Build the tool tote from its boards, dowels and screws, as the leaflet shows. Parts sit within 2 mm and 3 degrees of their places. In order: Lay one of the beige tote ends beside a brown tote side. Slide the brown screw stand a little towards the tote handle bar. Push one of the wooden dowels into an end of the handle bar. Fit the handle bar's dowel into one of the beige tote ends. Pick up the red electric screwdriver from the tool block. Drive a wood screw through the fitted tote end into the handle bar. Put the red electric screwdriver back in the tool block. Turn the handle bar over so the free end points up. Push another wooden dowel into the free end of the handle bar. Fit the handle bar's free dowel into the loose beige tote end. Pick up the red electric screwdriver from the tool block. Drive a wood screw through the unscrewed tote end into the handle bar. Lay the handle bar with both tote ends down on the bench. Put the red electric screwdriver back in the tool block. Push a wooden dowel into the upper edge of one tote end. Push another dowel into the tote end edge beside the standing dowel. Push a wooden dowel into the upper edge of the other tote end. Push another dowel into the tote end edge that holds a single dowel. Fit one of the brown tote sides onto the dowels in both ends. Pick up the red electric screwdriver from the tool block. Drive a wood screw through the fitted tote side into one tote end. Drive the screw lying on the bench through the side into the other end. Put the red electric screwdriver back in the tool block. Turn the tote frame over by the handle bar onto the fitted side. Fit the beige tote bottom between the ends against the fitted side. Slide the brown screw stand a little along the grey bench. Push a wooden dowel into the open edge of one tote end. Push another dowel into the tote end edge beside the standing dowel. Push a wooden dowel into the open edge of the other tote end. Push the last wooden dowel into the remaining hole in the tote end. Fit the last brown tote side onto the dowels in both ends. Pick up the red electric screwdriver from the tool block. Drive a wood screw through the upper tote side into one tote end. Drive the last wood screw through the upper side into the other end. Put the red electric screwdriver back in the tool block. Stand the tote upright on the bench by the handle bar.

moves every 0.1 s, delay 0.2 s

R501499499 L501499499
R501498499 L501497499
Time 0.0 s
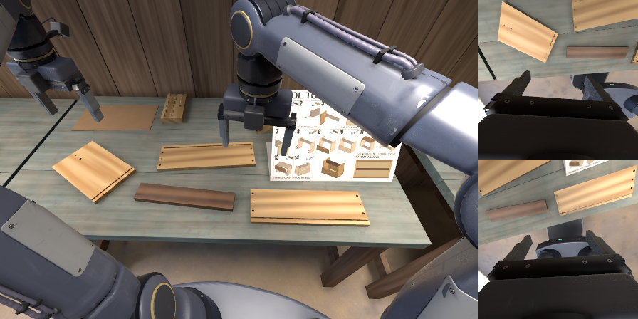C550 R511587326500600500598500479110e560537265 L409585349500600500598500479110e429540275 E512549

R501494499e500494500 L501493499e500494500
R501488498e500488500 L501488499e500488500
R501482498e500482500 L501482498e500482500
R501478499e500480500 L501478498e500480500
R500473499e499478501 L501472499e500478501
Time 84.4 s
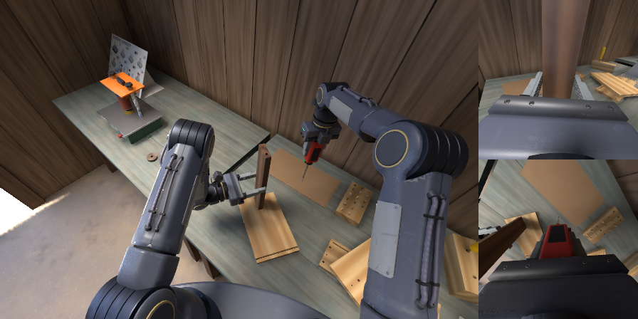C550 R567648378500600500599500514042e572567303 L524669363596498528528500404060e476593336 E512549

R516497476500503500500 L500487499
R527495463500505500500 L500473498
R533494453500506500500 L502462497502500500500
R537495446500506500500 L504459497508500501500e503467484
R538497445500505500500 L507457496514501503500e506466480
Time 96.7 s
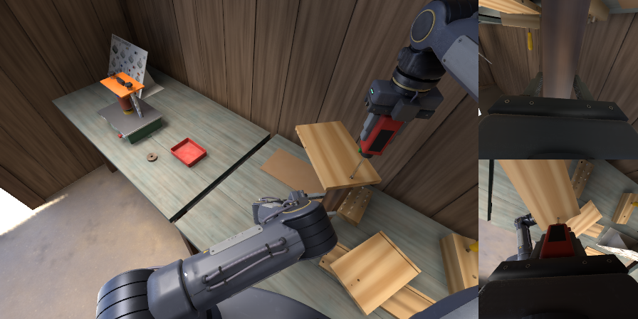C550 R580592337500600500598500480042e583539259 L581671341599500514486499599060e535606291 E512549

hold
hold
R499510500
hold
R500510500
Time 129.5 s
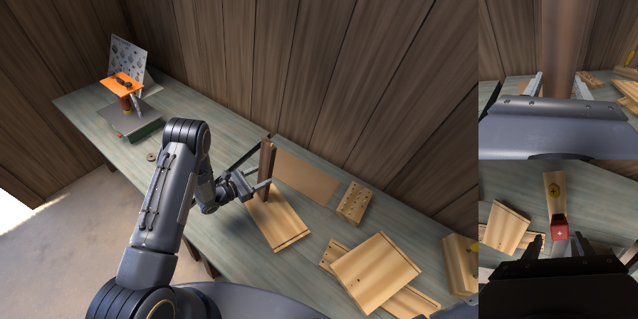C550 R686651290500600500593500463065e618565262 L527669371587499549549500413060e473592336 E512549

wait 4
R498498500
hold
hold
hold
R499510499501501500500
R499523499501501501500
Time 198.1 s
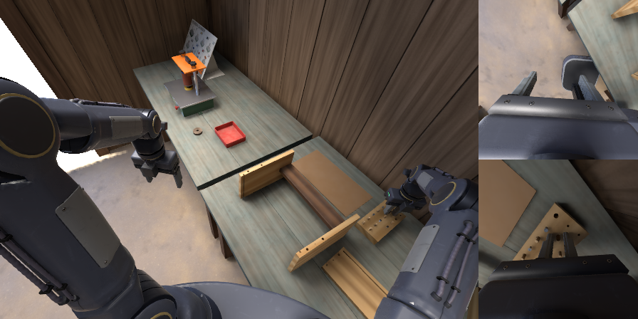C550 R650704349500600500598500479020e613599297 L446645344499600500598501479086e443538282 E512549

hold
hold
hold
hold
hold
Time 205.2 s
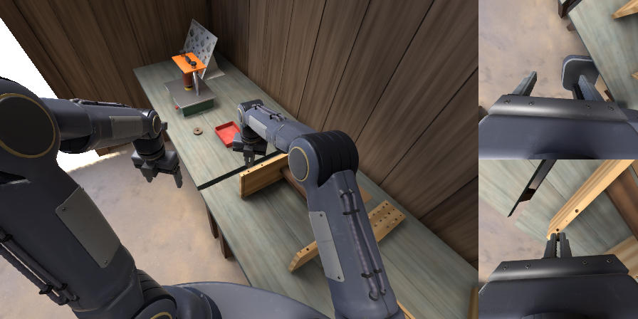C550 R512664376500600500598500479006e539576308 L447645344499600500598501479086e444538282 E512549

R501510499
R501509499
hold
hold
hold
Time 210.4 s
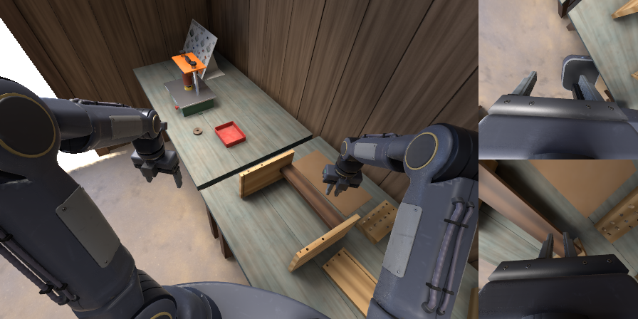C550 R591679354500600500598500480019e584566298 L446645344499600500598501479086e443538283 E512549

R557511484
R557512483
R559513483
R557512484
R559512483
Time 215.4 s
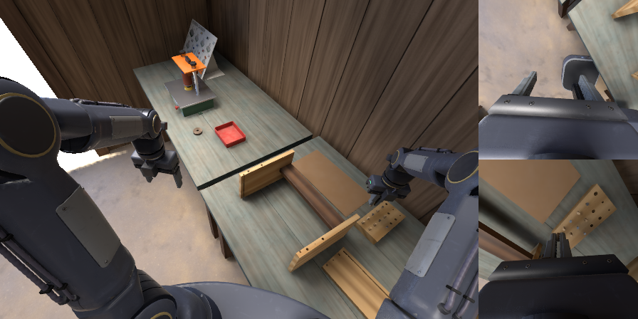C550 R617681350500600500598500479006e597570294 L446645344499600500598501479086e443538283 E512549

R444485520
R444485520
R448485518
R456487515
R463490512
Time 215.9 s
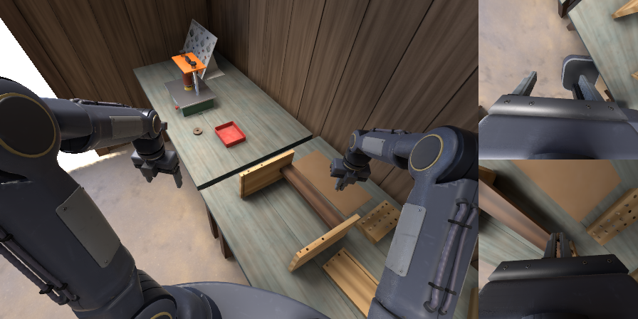C550 R588673361500600500598500479006e581566299 L446645344499600500598501479086e443538282 E512549

R464491512
R459489515
R451486517
R446485519
R444484520
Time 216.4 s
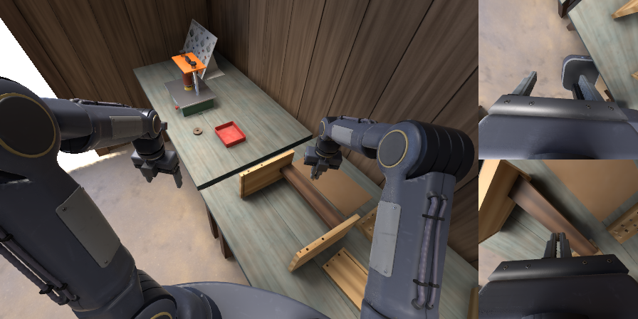C550 R569668368500600500598500479006e572566302 L446645344499600500598501479086e443538283 E512549

R445485519
R442484520 L501499499
R445485519
R453489516
R462494513
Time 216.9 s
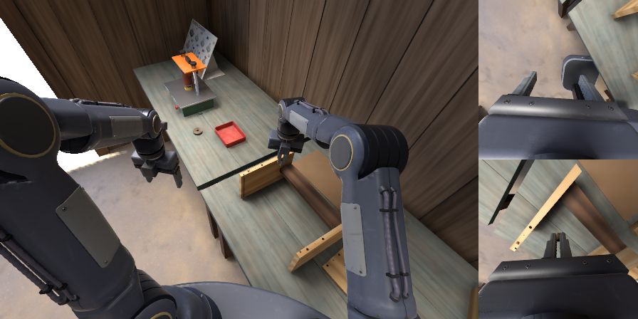C550 R539660379500600500598500479006e556571307 L447645344499600500598501479086e444538282 E512549

R477504508
R493512502
R500510499
R501503499
hold
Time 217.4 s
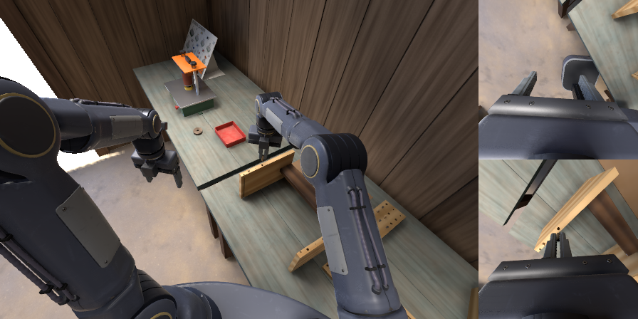C550 R525661384500600500598500479006e546580311 L447645344499600500598501479086e444538282 E512549

hold
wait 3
R503499498
hold
hold
hold
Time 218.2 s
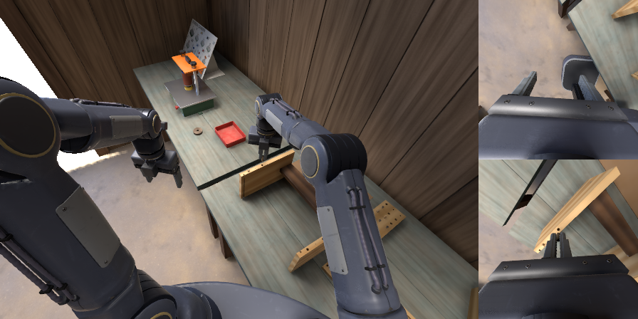C550 R526661384500600500598500479006e546580311 L447645344499600500598501479086e444538282 E512549

R501506498
R501512499
R501514499
R501512499
R501511498
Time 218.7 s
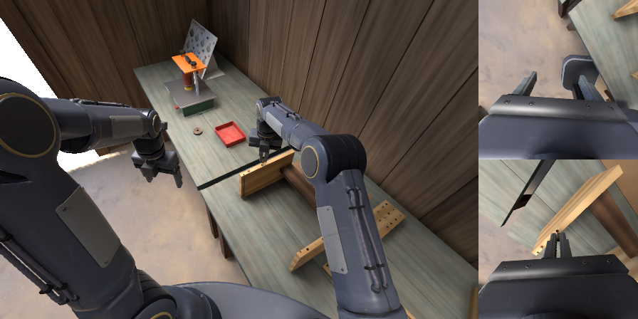C550 R526666384500600500598500479006e546582312 L447645344499600500598501479086e444538282 E512549

R501509499
R501505499
R502503498500500499500
hold
R502502498
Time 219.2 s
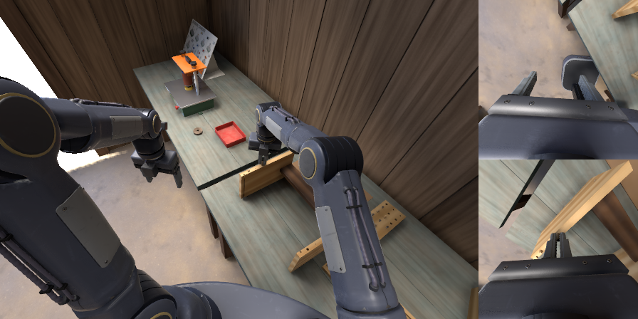C550 R526669384500600500598500479006e546583313 L447645344499600500598501479086e444538283 E512549

hold
R502504498
R503505498500500500510
R503505498500500500507
hold
hold
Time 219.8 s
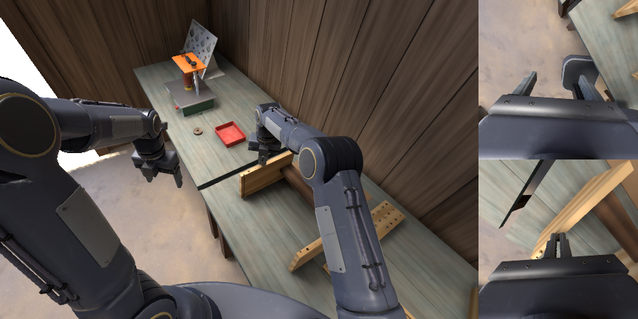C550 R526669384499600501598501479006e546583313 L447645344499600500598501479086e444538283 E512549

hold
hold
R500497499
R500489499
R500481499
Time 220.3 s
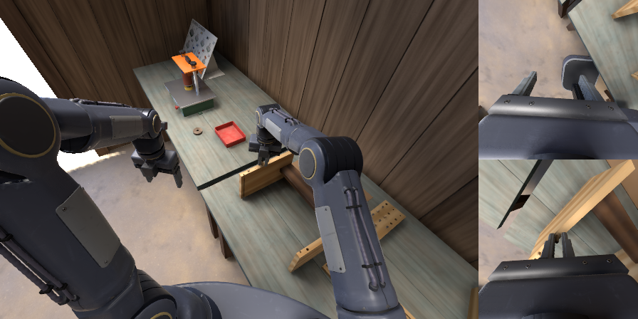C550 R526670384500600500598500479013e546583313 L447645344499600500598501479086e444538282 E512549

R496487499500500499500
R492498500
R493509500
R497513500
R499514499500500501500
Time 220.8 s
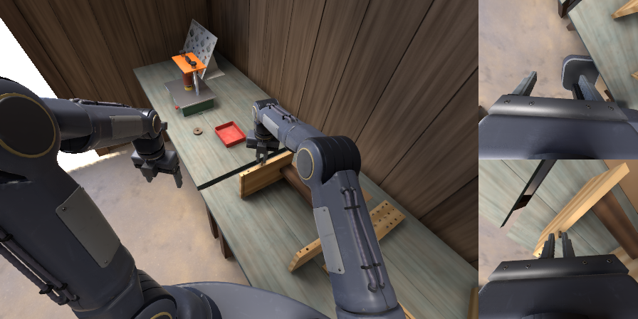C550 R524667384501600500598499479013e544583313 L447645344499600500598501479086e444538283 E512549

R500510499
R500508498
R500508498
R500508498
R500510499
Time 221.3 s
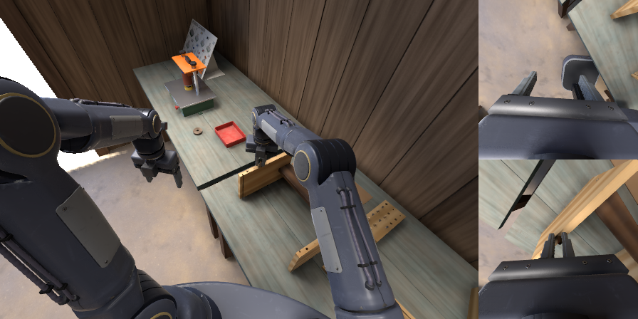C550 R524672384500600500598500480013e544586314 L447645344499600500598501479086e444538283 E512549

R500514499
R500516499
R500517498
hold
hold
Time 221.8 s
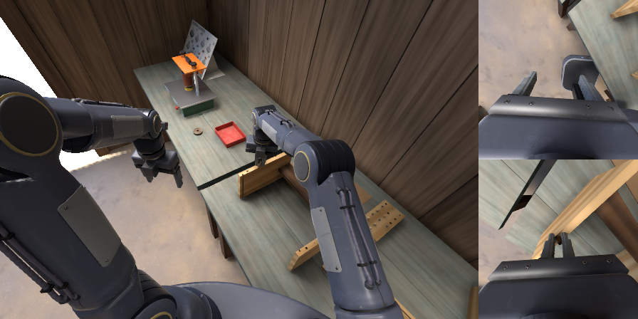C550 R523672386500600501598500479013e544587315 L447645345499600500598501479086e444538284 E512549

R500521498
R500524498
R500525498
hold
hold
R501518498
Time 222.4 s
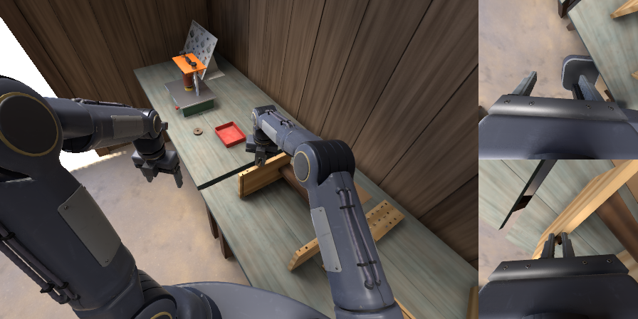C549 R523672386500600501598500479013e544587315 L447645345499600500598501479086e444538285 E512549

R501510498
R501502498500500500500
R501493498501500500500
R501484498
R500476498
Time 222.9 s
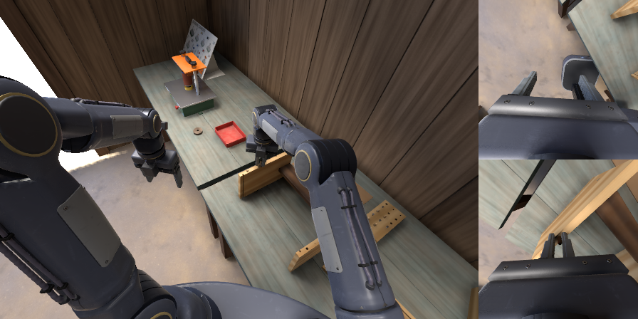C550 R524671384500600500598500479013e544585313 L447645344499600499598501479086e444538283 E512549

R500476498
R501482499
R501490500
hold
hold
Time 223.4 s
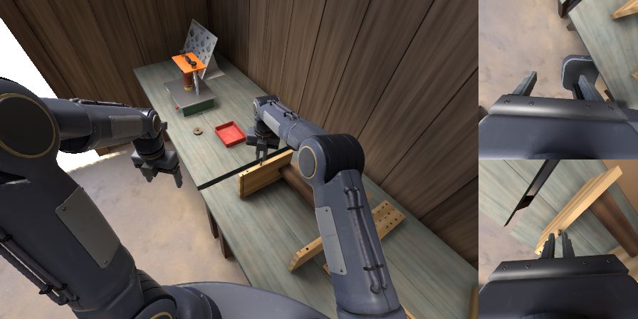C550 R524662384500600501598500479013e545580311 L447645344499600500598501479086e444538282 E512549

R498504501
R495508502
R496507502
R499502500
hold
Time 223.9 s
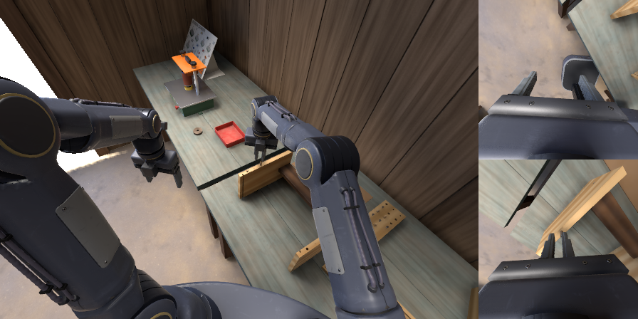C550 R522665385500600501598500479013e543583312 L447645344499600500598501479086e444538282 E512549

hold
hold
R500504497
R500508495
R500512496
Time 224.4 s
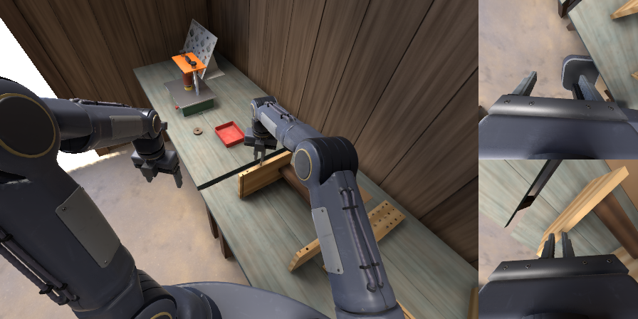C550 R522665385500600501598500479013e543583312 L447645344499600500598501479086e444538282 E512549

R501514497
R501517497
R501518497
R501519497
R501521497
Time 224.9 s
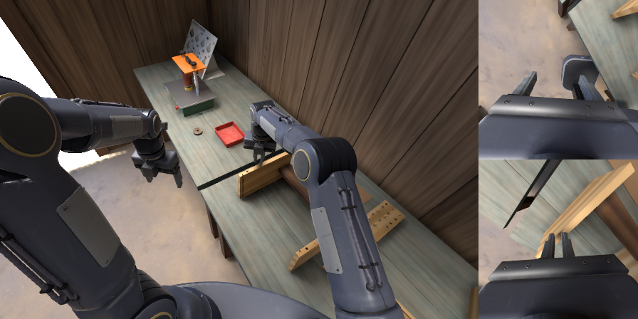C550 R522668386500600502598500479013e543584313 L447645345499600500598501479086e444538283 E512549

R501523497
R501524497
R501526497
R501528497
R501527497
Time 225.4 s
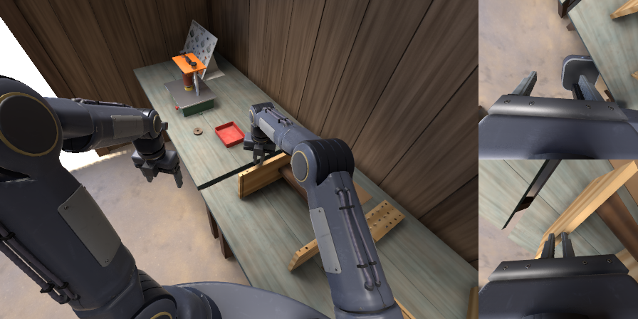C550 R522670386501600502598500479013e543586314 L447645345499600500598501479086e444538284 E512549

hold
hold
R501515497
R501504497
R501490497
R503478496
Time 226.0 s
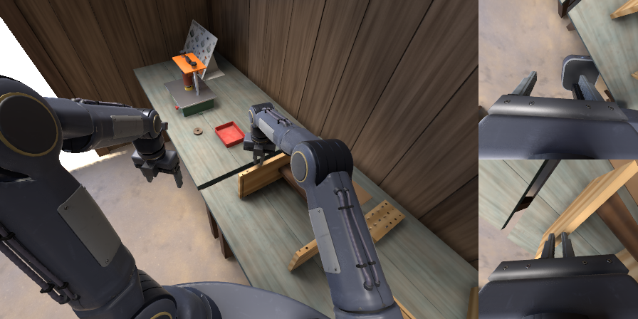C550 R522670385501600501598499479013e543585313 L447645344499600500598501479086e444538283 E512549

R512478494
R523488490
R535501488
R543507486500500500503
R551511483
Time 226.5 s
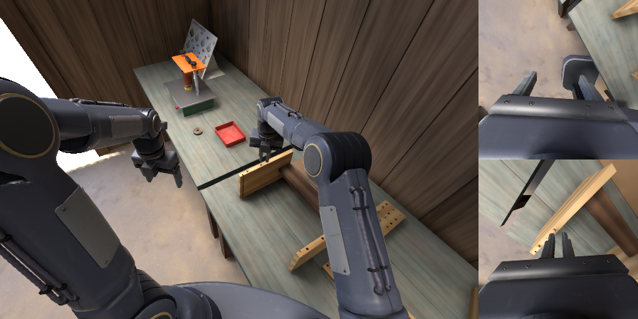C550 R531664382500600501598500480013e549576310 L447645344499600500598501479086e444538282 E512549

R556513481
R559514480
R557514480
R557513480
R557513481
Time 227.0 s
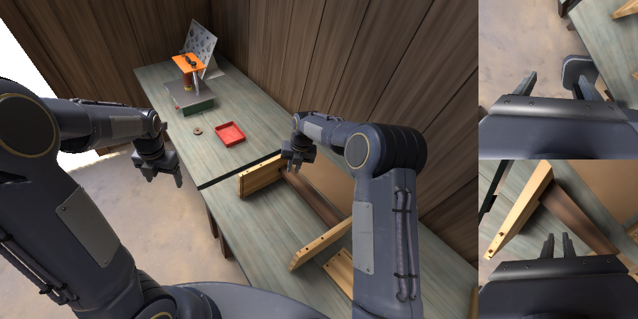C550 R559671372500600501598500480016e565570306 L447645344499600500598501479086e443538282 E512549

R556513481
R551512483500500500503
R545510485
R537508487
R537509487
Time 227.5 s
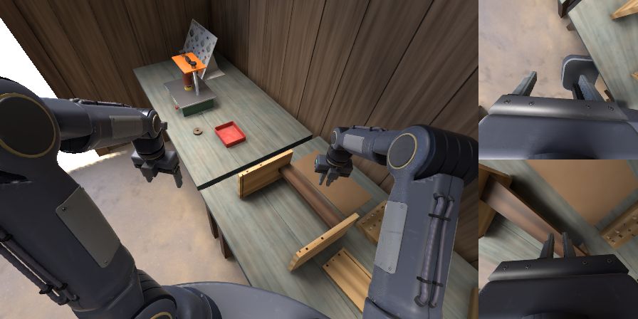C550 R587677364500600501598501479016e581569302 L446645344499600500598501479086e443538282 E512549

R544511485
R551512483
R554512482
R557513480499500500500
R556514481
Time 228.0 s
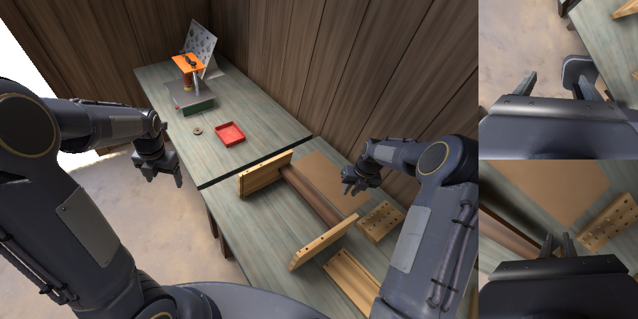C550 R611683356500600501598500479019e594573298 L446645344499600500598501479086e443538282 E512549

R555514481
R554513481
R545513484
R533514489
R518516494
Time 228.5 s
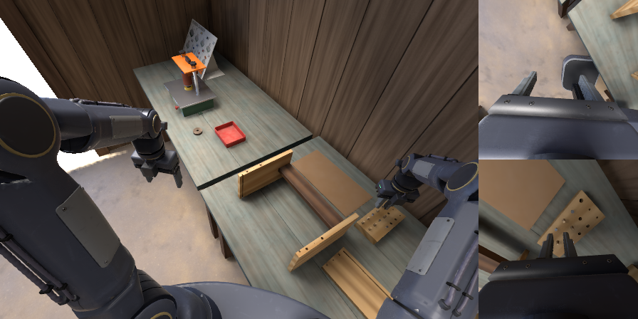C550 R639691347499600500598501480019e609583294 L446645344499600500598501479086e443538283 E512549

R505515498
R500509499
hold
hold
hold
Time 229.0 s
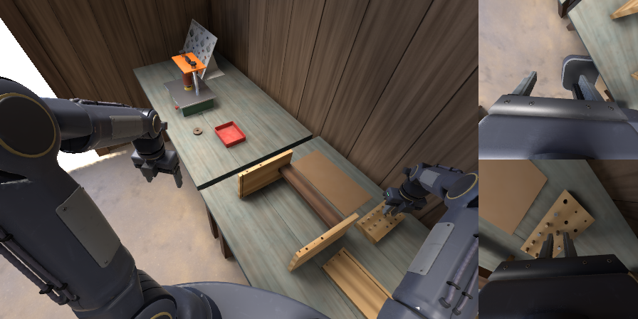C550 R644697345500600500598500479019e612588294 L446645344499600500598501479086e443538283 E512549

hold
hold
hold
R498499500
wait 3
R499507499
R498514499
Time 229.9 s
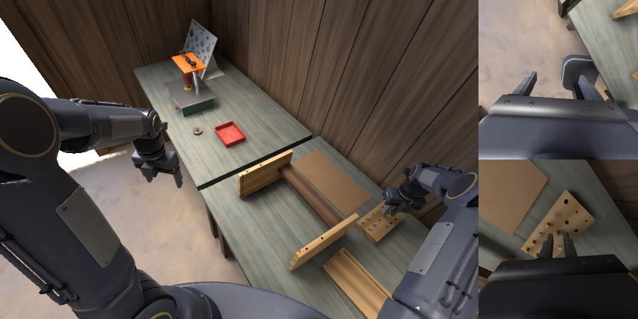C550 R644697345500600500598500480019e611588294 L446645344499600500598501479086e443538283 E512549

R498516499
R498513499
R499507499
R499502499
hold
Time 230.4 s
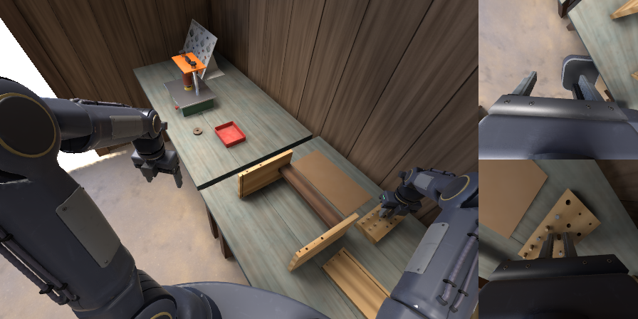C550 R643704345500600500598500479019e612593295 L446645344499600500598501479086e443538283 E512549

R499499499500500500481
hold
hold
hold
hold
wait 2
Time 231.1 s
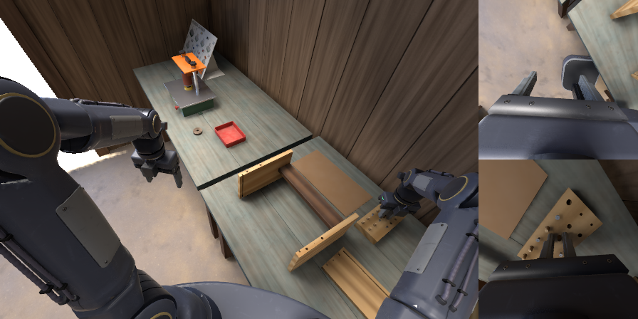C550 R643704345500600500598500479007e612593295 L446645344499600500598501479086e443538283 E512549

hold
hold
hold
hold
R500488499
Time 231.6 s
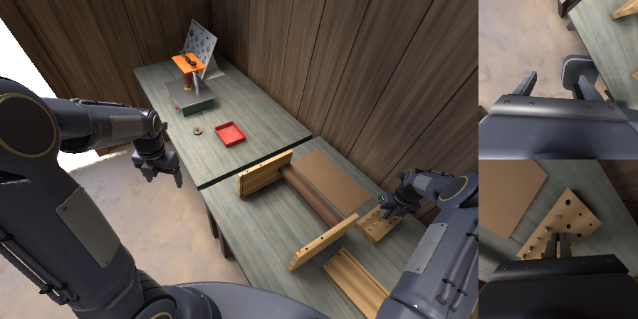C550 R643704345500600500598500479006e612593295 L446645344499600500598501479086e443538283 E512549

R500476499
R499467499
R497465498
R490462495
R482461492
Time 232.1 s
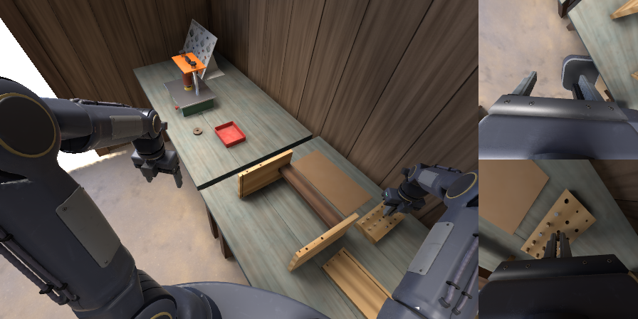C550 R643694345500600500598500479006e610584293 L446645344499600500598501479086e443538283 E512549

R472460487
R466461483
R467469483
R469477485
R465481484
